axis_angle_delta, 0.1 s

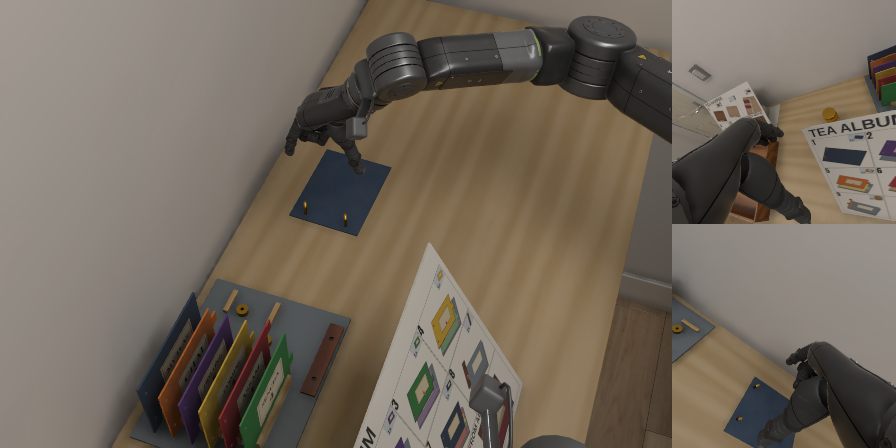R 574 -510 147, 0 0 -100, 88 -47 0, 68, tips 15 -11 123, 15 102 125, 6 43 74, -10 40 67, -21 38 60. L 587 171 318, 0 0 -100, -100 0 0, 96, tips 15 12 123, 21 -106 124, 4 -106 125, -13 -107 122, -28 -104 102. Base. Camera 649 405 1116, -6 -63 -78, -99 13 -2

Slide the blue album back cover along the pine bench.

right position: 0.0 0.0 -2.8; gripper: 6.2; thumb: 0.0 0.5 0.1; index: 0.0 -0.3 0.1; middle: 0.0 0.0 0.0; ring: 0.0 0.0 0.0; little: 0.0 0.0 0.0
left position: 0.0 0.0 0.0
base: 0.0 0.0 0.0
